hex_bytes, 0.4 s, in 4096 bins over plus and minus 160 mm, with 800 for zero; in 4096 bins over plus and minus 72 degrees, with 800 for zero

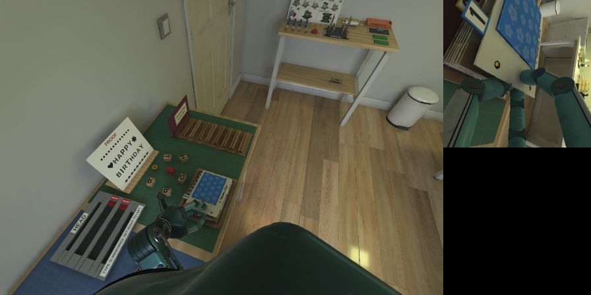R -66 675 259, 69 52 50, 71 -61 -35, 0, tips 0 -6 150, 11 6 153, -5 3 152. Base. Head -52 52. Camera 737, 0 78 62, 100 0 0

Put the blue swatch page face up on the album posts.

7FB7F08117EE80C810BAD8007E782682B8198397DD818836800800800800800
